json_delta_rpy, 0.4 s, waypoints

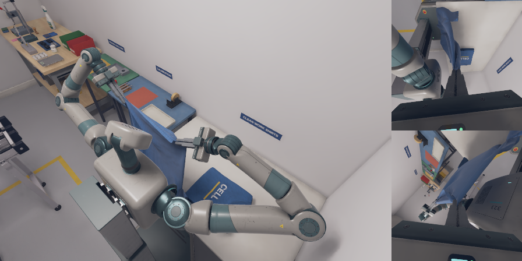R 275 -46 563, -13 87 -48, -82 -37 -45, 3. L 280 359 567, 6 -65 -75, 100 10 -1, 3. Base. Camera -112 -485 1276, 50 45 -74, 67 -75 0

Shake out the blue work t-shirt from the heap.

{"right": {"position": {"x": -5.3, "y": -0.1, "z": 1.3}, "rotation": {"roll": 0.0, "pitch": -0.3, "yaw": 0.0}, "grip": 0.00}, "left": {"position": {"x": -5.2, "y": 0.1, "z": 1.4}, "rotation": {"roll": -0.1, "pitch": -0.2, "yaw": 0.1}, "grip": 0.00}, "base": {"forward": -1.3, "left": 0.0, "turn_left": 0.0}}
